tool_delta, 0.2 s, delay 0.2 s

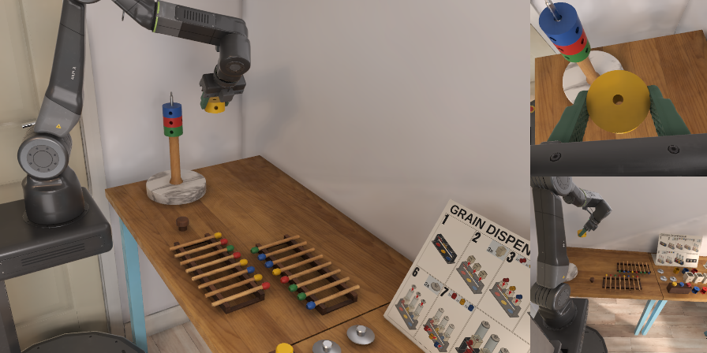R -130 468 1422, -29 74 61, 90 -1 43, 57. Camera 800, 1 44 90, 100 -2 0

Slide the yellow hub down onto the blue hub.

R599446532485500516490
